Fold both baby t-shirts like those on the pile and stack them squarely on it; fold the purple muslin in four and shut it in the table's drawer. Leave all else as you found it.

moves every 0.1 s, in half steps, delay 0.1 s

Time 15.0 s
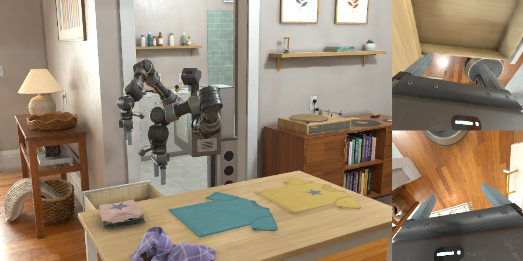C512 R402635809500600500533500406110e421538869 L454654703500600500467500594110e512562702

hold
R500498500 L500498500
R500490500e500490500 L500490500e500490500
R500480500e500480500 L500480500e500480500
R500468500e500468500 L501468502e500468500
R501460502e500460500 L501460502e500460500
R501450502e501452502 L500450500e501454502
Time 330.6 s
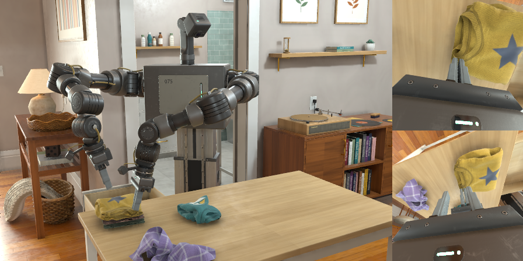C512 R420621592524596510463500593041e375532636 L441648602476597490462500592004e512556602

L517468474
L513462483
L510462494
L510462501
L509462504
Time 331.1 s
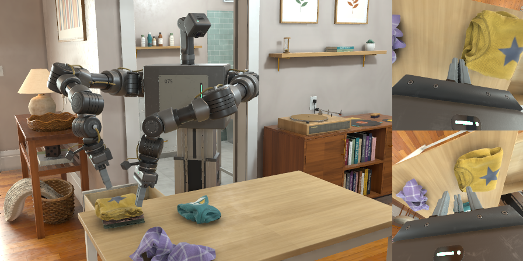C512 R420621592524596510463500593041e375532636 L444641596476597490462500592004e517551599

L508462505
L507460508e508466498
L508460509
L507458512
L506460515
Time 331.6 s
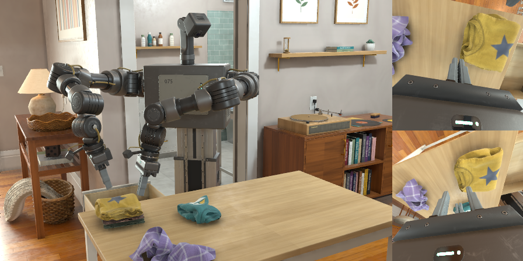C512 R420621592524596510463500593041e375532636 L447630598476597490462500592004e520542598

L505464513
L504476511
L502484508
hold
hold
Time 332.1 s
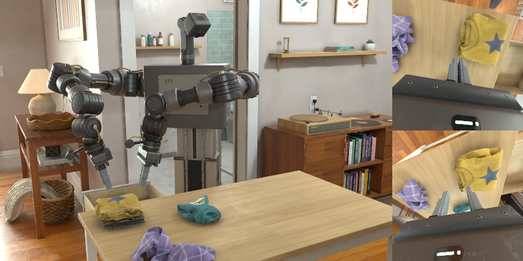C512 R420621592524596510463500593041e375532636 L448624601476597490462500593004e521539598

L500500500
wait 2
R509498499 L510498501
R520498498498500501500 L523496500500500500505
R542496496 L547492497501500497500
R561494494499500503500 L570490496501502497508e561482485
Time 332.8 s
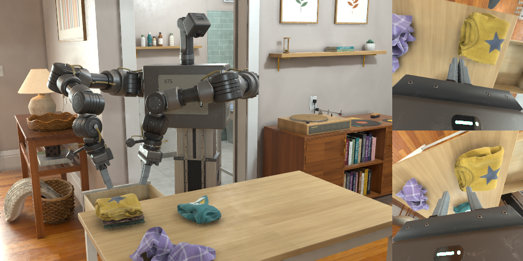C512 R421621592524596510463500593041e375532636 L449623601476597490462500592004e523538597

R579494495499500503500 L589490496501502497500
R587494494498500504500 L600492496501500497504
R591496497498500504500 L601494498502500496500
R592496499498498504500 L599496502502500496504
R592498501498498504500 L597498507502500496500
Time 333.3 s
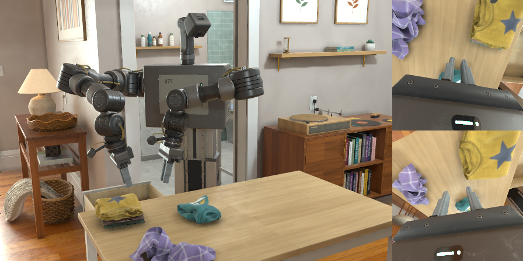C512 R439620591522597509463500593041e387532630 L470621600478597491463500593016e541535594

R591500504498500504500 L595500511502500496505e580490501
R593504508498498504500 L593504512502498496500
R591508509498496504500e581502480 L592508513501496495505
R589518510499494505500e580504482 L591516516503494493500
R589526510499494505500 L589522517503494493505
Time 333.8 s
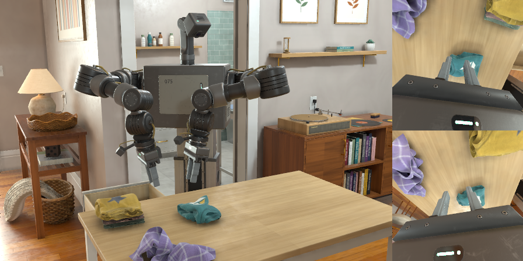C512 R464621592517598507460500592041e409533623 L496622603482598492461500592030e565534595

R592536513498494504500 L587532518503494493500
R590540514498494504500 L586538519502494496504
R581542515498494504500 L577540519502494496500
R571538514498494504500 L567536518502494496500
R551528511 L546526515
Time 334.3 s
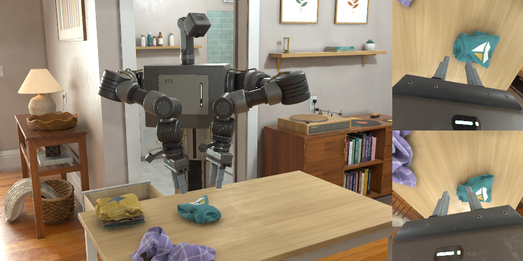C512 R484629595514599507456500590041e426539622 L515629607486599493457500590039e579540597

R530518508498498501500 L528516509501498497500
R512508504 L513508506
R503504501
hold
R500500500
